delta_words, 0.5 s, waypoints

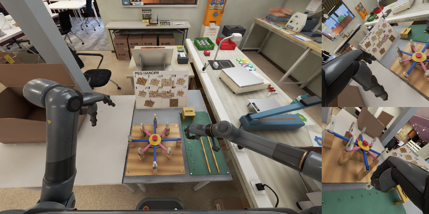R 169 646 335, -14 99 9, -84 -17 51, 0, tips 17 39 122, 24 50 123, 6 58 125, -14 42 56. L -254 414 331, -1 100 -1, -33 -1 -94, 96, tips 17 13 122, 29 -106 123, 6 -107 125, -18 -107 121. Base. Head 0 49. Camera 756, 0 75 66, 100 0 0

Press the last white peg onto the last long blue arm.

R left 23 up 57 near 4 tipnear 1 ccw 48 tipleft 1t506538477i499484492m500475484r500500500 L right 1 up 1 B500500500
